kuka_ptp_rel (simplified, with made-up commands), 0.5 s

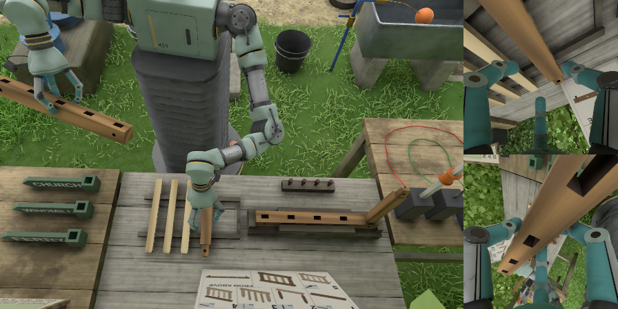R joints 120 56 -88 124 127 -98 -71, 462 -209 1170, 46 20 -87, -89 19 -42, 44, tips 0 -36 147, 23 14 145, -22 14 145. L joints 48 26 -48 93 76 -120 3, 592 193 829, 34 6 -94, -16 99 1, 68, tips 0 42 146, 36 -21 146, -36 -21 147. Torso joints 366. Base. Camera 930 322 1849, -51 -7 -86, -18 98 3

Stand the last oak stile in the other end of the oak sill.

R: GRIP(28.9)
L: PTP_REL {A1 -3.06, A2 -0.69, A3 -0.50, A4 -3.70, A5 -6.34, A6 7.81, A7 -5.95}
